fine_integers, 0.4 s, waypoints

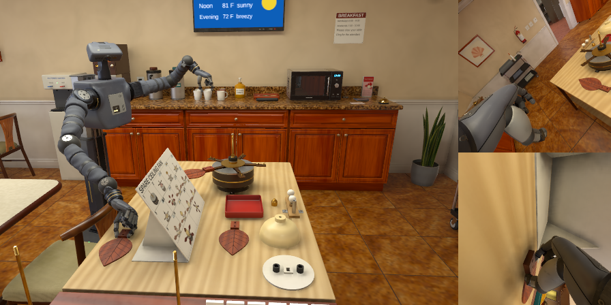R 647 -666 773, 24 -75 -61, 95 30 0, 16, tips 16 24 124, 16 67 125, 6 44 68, -10 40 60, -21 40 54. L 519 372 1177, 17 0 -98, -98 -1 -17, 37, tips 15 -11 124, 15 -82 125, 7 -43 74, -10 -40 66, -22 -39 60. Base. Camera 1395 -1477 1437, -35 88 -32, 93 36 -1
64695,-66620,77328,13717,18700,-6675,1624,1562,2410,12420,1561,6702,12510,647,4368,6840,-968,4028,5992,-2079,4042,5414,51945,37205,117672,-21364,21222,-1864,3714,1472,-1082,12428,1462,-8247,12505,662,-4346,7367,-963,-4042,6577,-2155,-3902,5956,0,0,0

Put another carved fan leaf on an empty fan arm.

63874,-64209,79659,13716,18701,-6673,114,1753,4756,11729,1867,4532,11733,648,4369,6491,-970,4077,5731,-2087,4025,5242,51949,37210,117670,-21363,21221,-1866,3745,1483,-1055,12429,1463,-8263,12506,663,-4346,7377,-963,-4041,6586,-2140,-3904,5963,-2,-1,-2
